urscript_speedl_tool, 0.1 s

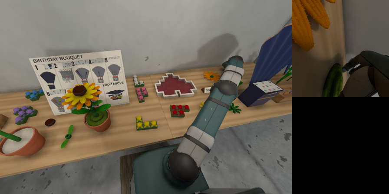R 687 497 721, 71 70 6, -9 0 100, 64, tips 14 -8 124, 14 98 125, 6 43 71. Base. Head -12 49. Camera 507, 0 75 66, 100 0 0

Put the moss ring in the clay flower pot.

speedl(in_tool([0.000, 0.000, 0.000, 0.00, 0.00, 0.00]), a=5)
rq_move(125)
set_thumb([0.000, 0.000, 0.000])
set_index([0.000, 0.000, 0.000])
set_middle([0.000, 0.000, 0.000])
set_base([0.000, 0.000, 0.00])
set_head([0.00, 0.00])
